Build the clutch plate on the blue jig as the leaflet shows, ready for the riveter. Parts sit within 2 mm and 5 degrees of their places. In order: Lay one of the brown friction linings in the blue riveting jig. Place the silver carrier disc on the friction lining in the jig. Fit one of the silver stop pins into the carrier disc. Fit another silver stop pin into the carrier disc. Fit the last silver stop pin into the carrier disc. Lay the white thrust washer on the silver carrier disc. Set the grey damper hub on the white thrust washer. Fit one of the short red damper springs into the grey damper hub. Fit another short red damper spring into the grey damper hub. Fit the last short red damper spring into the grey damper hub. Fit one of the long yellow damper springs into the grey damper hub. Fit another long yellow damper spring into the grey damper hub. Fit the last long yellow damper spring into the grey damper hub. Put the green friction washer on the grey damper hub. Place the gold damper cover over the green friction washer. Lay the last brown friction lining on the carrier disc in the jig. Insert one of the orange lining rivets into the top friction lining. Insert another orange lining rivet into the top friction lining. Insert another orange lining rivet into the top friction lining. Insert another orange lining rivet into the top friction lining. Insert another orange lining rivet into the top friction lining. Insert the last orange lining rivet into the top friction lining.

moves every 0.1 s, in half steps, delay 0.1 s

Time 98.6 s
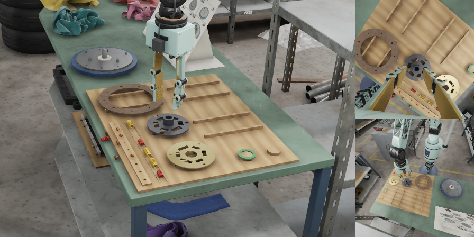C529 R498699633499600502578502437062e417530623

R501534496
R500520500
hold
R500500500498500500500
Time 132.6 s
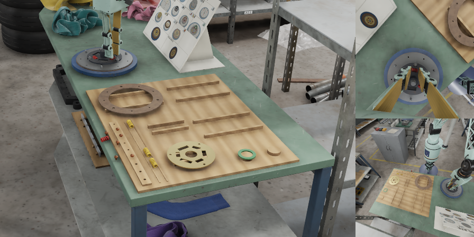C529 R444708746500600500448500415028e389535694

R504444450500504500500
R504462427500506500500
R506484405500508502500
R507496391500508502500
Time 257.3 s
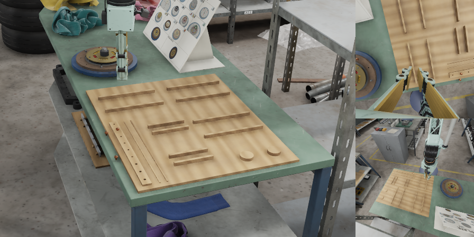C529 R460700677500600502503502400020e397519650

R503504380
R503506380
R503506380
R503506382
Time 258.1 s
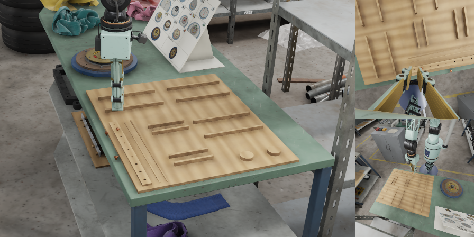C529 R460702630500600502502502400020e401516622

R502542482
R501538494
R502524500
hold
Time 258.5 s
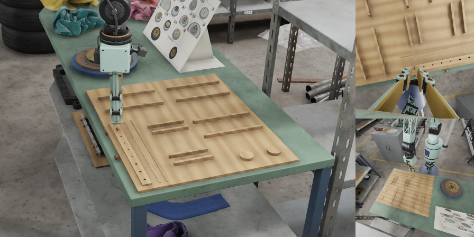C529 R461710624500600501502501400020e406520619

hold
hold
R498514500
R498528498
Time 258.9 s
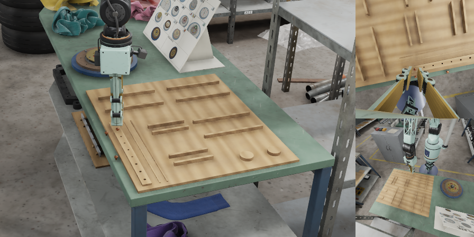C529 R461711624500600500502500400020e407521620

R500534498
R500526498
R500514500
hold
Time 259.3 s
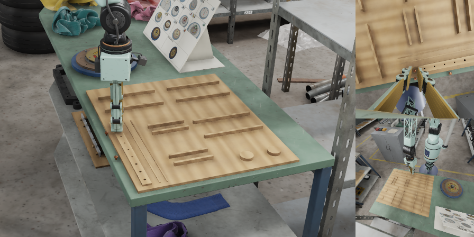C529 R461716624500600500502500400020e411525620

hold
hold
R500500500500500500480
hold
hold
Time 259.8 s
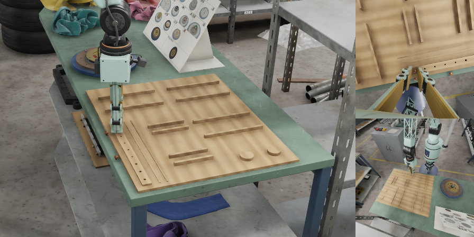C529 R460717624500600500502500400020e411525620

hold
hold
hold
hold
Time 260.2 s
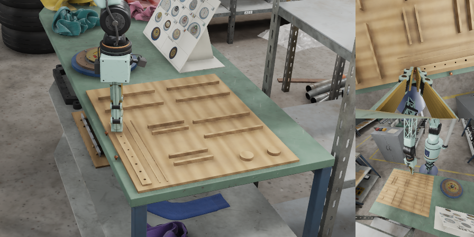C529 R461717624500600500502500400009e411525620

hold
R500488500
R500470500
R497448504
R496436511
R490442529
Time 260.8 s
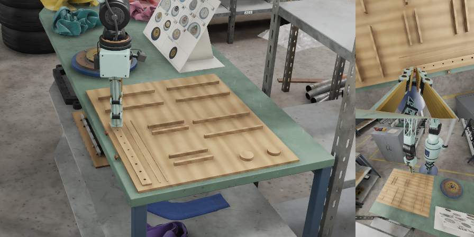C529 R460711624501600500502500400009e407521620

R483458546
R474478568
R466488587
R462494600
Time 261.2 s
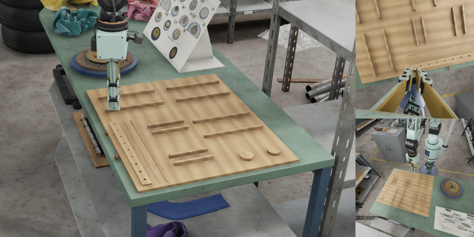C529 R457702633501600499502499400009e399515625

R459498604
R459496604
R461496604
R461496604
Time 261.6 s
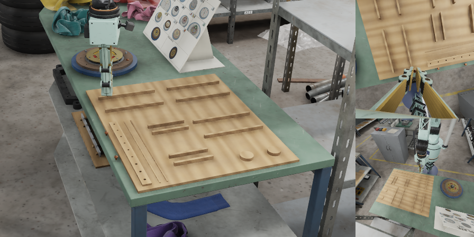C529 R449701654501600498502498400009e393513639

R459496606
R459496606
R459496606
R461496604
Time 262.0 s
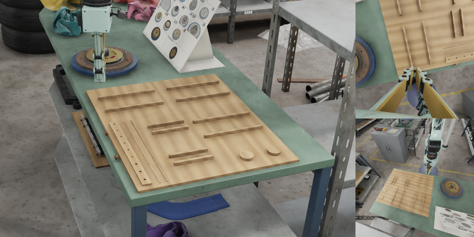C529 R441700676501600498502498400009e388513653

R461496604
R461496604
R459496606
R461496606
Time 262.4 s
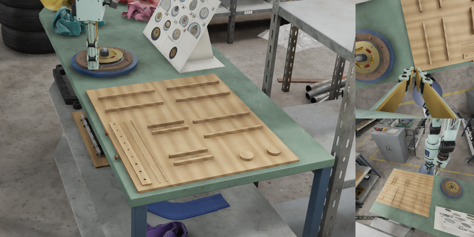C529 R433699697501600498502498400009e381513665

R461496606
R459498604
R459498606
R461498604
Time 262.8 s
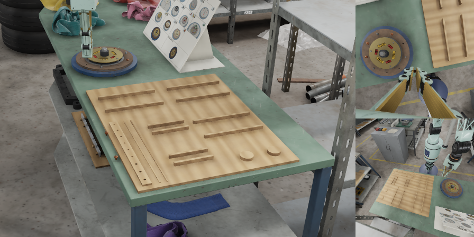C529 R425698719501600498502498400009e375515677

R461498602
R466502591
R473510574
R482528549
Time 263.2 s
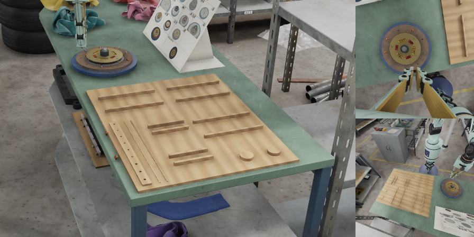C529 R417698739501600498502498400009e369518689

R490542531
R495546513
R499538504
R500520498
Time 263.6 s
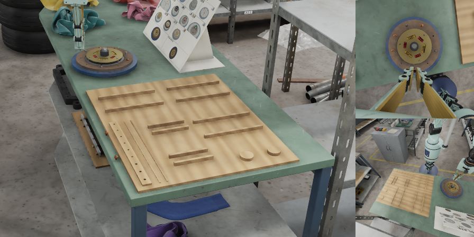C529 R414705747500600499502499400009e371523696

hold
R500500500
hold
hold
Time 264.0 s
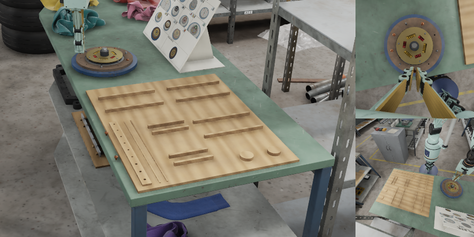C529 R414707747500600500502500400009e372525696

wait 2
R500508502
R500516502
R500522502
R500520502
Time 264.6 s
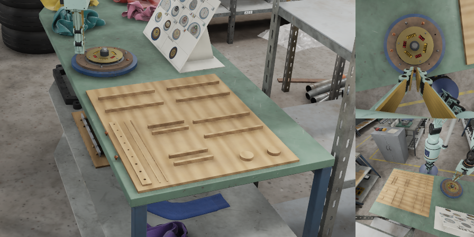C529 R414709747500600500502500400009e372526697

R500518502
R500516500
R500512498
R500508500
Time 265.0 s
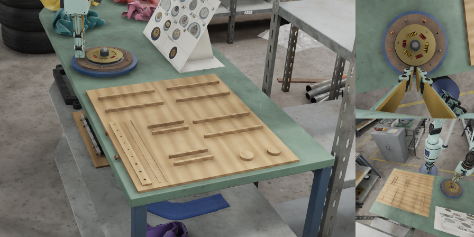C529 R414713747500600500502500400009e374528699

hold
hold
hold
R500502500500500500510
R500502500500500500507
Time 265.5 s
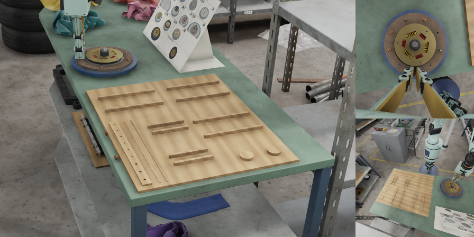C529 R414714747500600500502500400009e374529700

hold
hold
hold
hold
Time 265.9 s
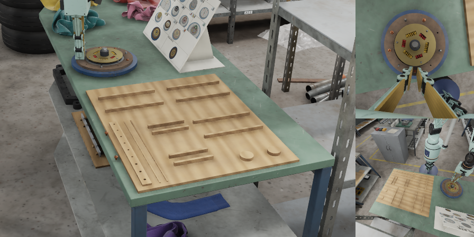C529 R414714747500600500502500400016e374529700

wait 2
R500488500500500500504
R500470498
R502446488
R507432477
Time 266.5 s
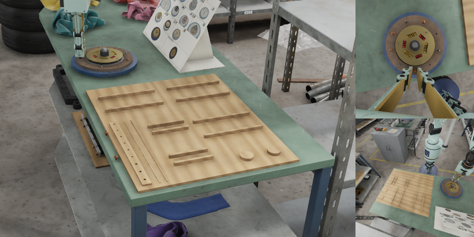C529 R414710747500600500502500400020e373527698

R512436458500498500500
R519454436500496502500
R527478414498494502500
R532492400498494502500
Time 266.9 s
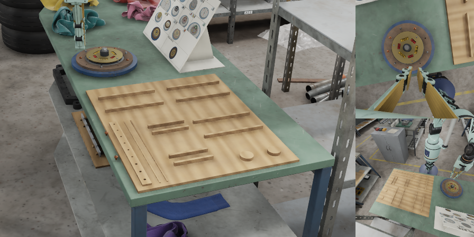C529 R417698737500600501504501400020e370518688

R532500392498494500500
R532504388498494500500
R532504388498492500500
R534504389496492499500
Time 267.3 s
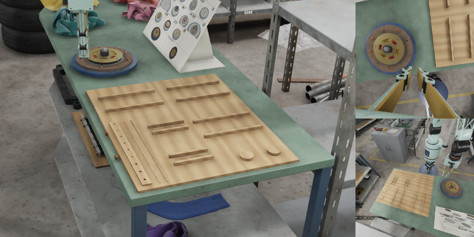C529 R423698715500600502509502400020e375514675

R535504387496494499500
R533504386496494499500
R535504387496494499500
R532504388494492499500
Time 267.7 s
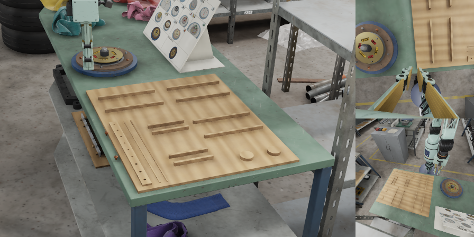C529 R430699691500600502514502401020e380511662

R534504389494492499500
R534504389496494499500
R533504386496494499500
R533504386496494499500
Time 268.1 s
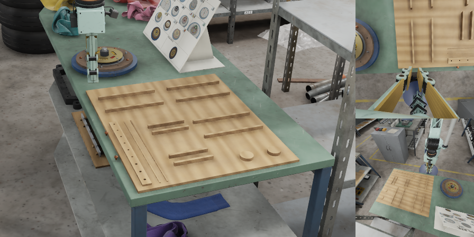C529 R437699669500600502519502402020e386510648

R534504389494494499500
R535504387494494499500
R534504389494492499500
R535504387494492499500
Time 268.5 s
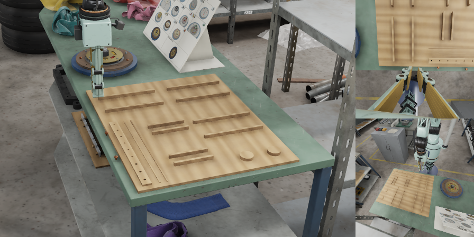C529 R444700646500600502524502403020e391510634

R535504387496494499500
R535506387496494499500
R533506386494494499500
R532506388494492499500
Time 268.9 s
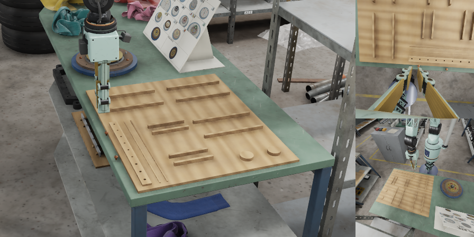C529 R451701623500600502529502404020e395512619

R534504389494492499500
R534504389496494499500
R532506398496494499500
R526510411
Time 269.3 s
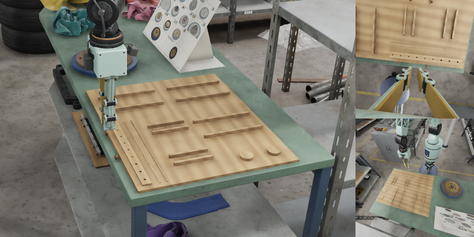C529 R458702598499600502535503406020e400515601

R518526438494496499500
R512538462
R507544483
R503538495
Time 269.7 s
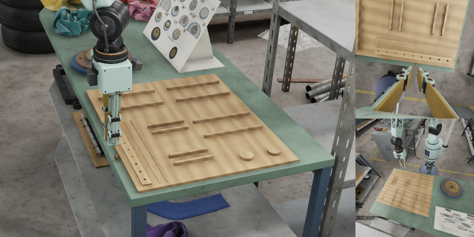C529 R461707589499600502536502407020e404519596

R500522500
hold
hold
hold
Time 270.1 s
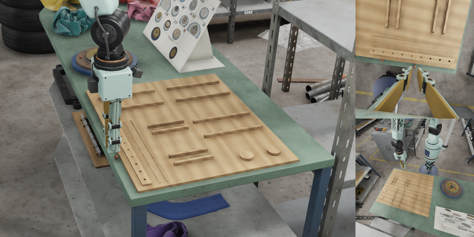C529 R461711588500600500536500407020e407522596

hold
R500508502
R500520502
R502532502
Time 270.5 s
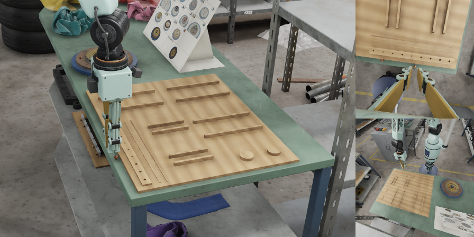C529 R461712588500600500536500407020e407522596

R500536502
R500530500
R500522500
hold
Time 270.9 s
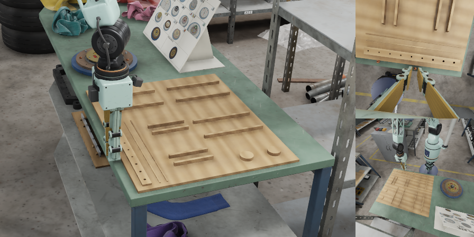C529 R461719589500600500536500407020e413527596

hold
hold
R500500500500500498480
hold
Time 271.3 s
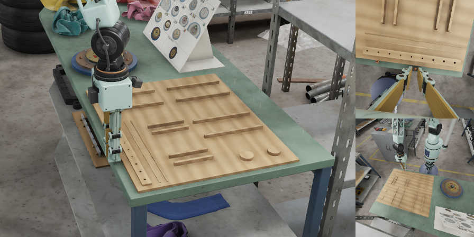C529 R461719589500600500536500407020e413527596

R500500500500500500500
hold
hold
hold
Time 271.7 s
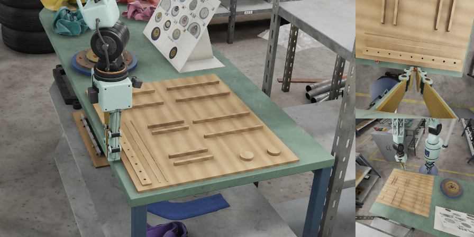C529 R461719589500600500536500407009e413527596

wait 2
R500486500
R500470500
R499446504
R500432512500496500500
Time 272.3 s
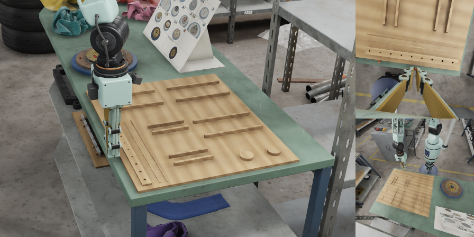C529 R461715589501600500536500407009e411525596

R496434530500492502500
R497448548500488502500
R496470573500482502500
R494484593502478502500
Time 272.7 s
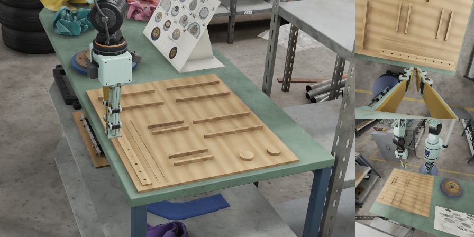C529 R460703596501600499542499409009e402517601

R493492607502474500500
R492494611502472500500
R492496613504472501500
R492498613504472501500
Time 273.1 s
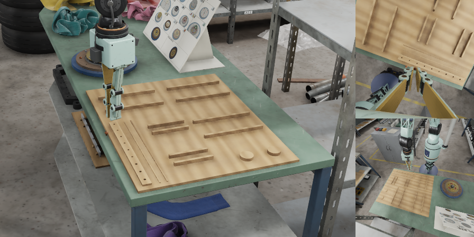C529 R459701621501600498560498420009e399514618

R492498613504472501500
R492496613504474501500
R492496613504474501500
R492498613506472501500
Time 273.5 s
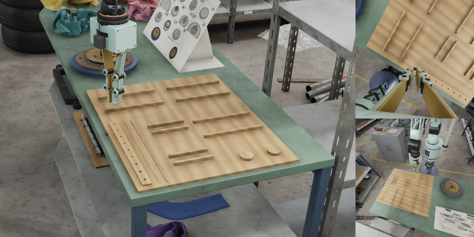C529 R457700641501600498573498431009e398514629

R492498613506472501500
R492498611504472501500
R492496613504472501500
R492498613504472501500
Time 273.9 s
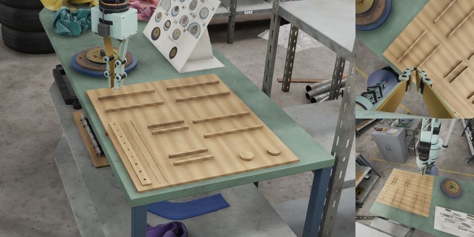C529 R456700664500600498585499447009e395515643

R494496613504472501500
R494496613504474501500
R492498613504472501500
R492498611504472501500
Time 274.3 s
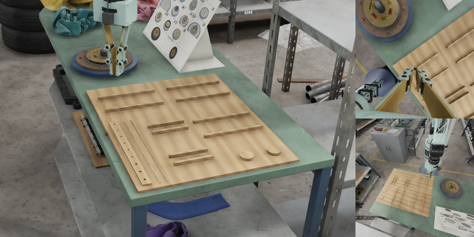C529 R454699687500600498594499465009e393518656

R494498613504472501500
R494496613506474501500
R492498613504474501500
R493498609504474501500
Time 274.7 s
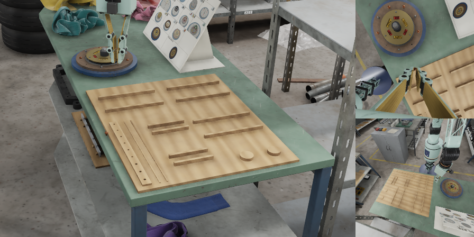C529 R453698710500600498599500484009e391521669

R493502597504476499500
R495510576504480501500
R498528553506486499500
R500544533504492501500
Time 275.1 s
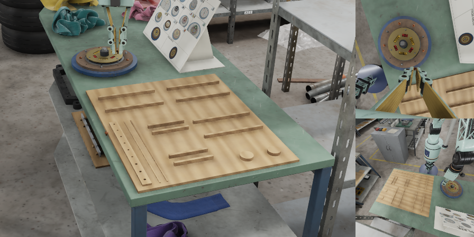C529 R451700729500600498600500501009e390527682

R502546513
R501538504
R500520498502500498500
hold
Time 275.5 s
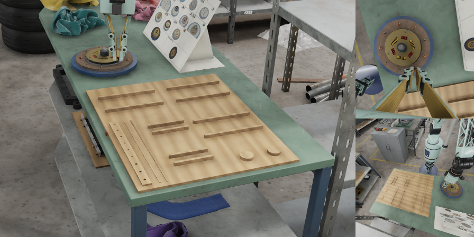C529 R451707731499600499600501502009e393531685

hold
hold
hold
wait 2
R496510499
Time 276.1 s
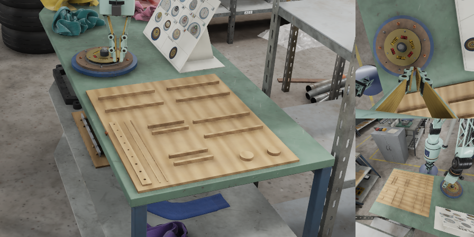C529 R451708731500600500600500502009e393531685

R494518499
R496522499
R498518498
R500516498
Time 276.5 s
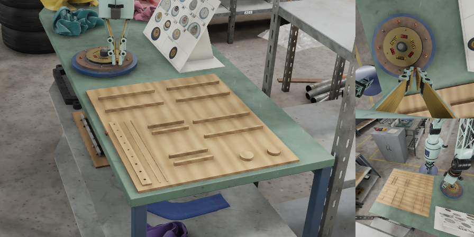C529 R451711731500600500600500502009e394533686

R500514500
R498512500
R498510500
hold
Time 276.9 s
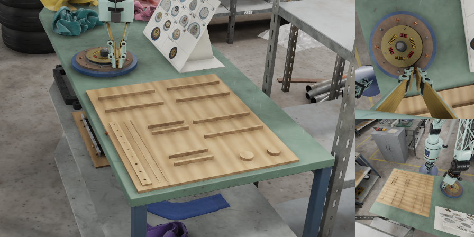C529 R451714731500600500600500502009e395535687

hold
hold
R498502500500500500510
R498502500500500500507
hold
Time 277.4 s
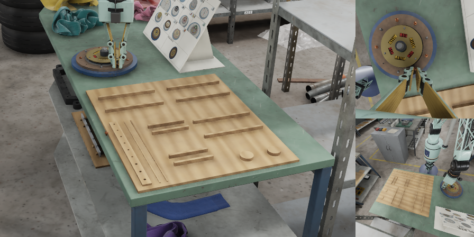C529 R451714731500600500600500502009e395535687

hold
R500504500
hold
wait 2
R500488500500500500504
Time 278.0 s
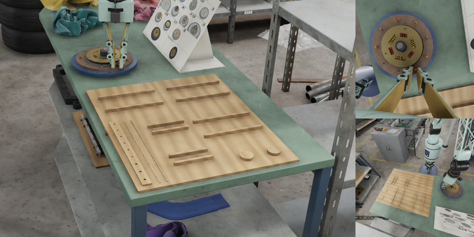C529 R450714731500600500600500502016e395535687

R500470498
R500444488500504500500
R501430474500508500500
R501438451500516502500
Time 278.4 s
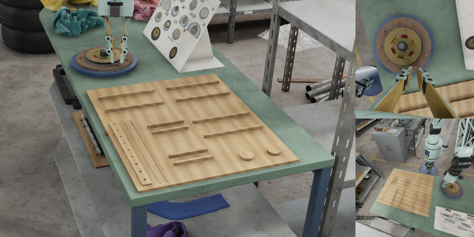C529 R450706729501600500600499500020e392531684

R501456431500522502500
R502480409500530502500
R501494390498534502500
R505504383498538502500
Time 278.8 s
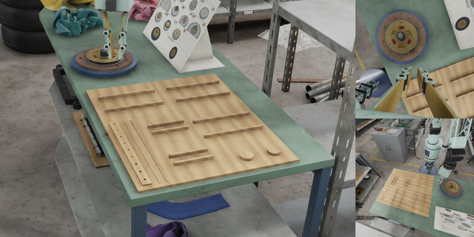C529 R450698714500600501599500483020e389522673

R503506382498538502500
R501504382498538502500
R501504382498538502500
R503506382496538501500
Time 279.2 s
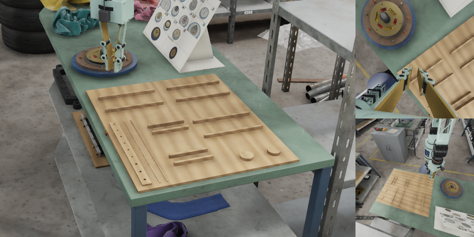C529 R451699690500600502590501457020e391518659

R503506380496538501500
R503506380496538499500
R503506380496538499500
R503506382496538501500
